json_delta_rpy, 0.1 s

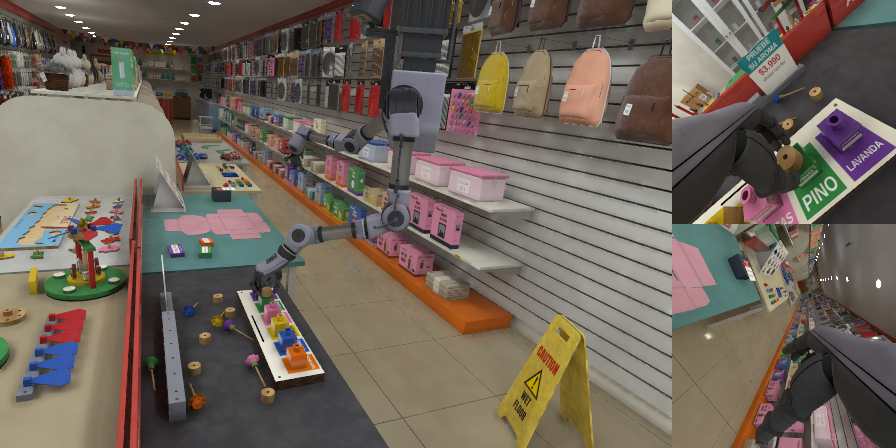R 541 -698 329, -35 -46 -82, 62 -77 16, 96, tips 15 -12 123, 26 105 124, 5 106 125, -16 106 122, -40 102 103. L 418 327 92, -1 -1 -100, -92 -38 1, 38, tips 15 -20 124, 23 -73 125, 5 -74 125, -11 -41 65, -27 -38 59. Base. Camera 52 1654 745, 11 -95 -28, -99 -14 8

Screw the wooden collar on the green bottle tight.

{"left": {"position": {"x": 0.1, "y": 0.6, "z": -0.6}, "rotation": {"roll": -0.1, "pitch": 0.2, "yaw": 12.0}}}
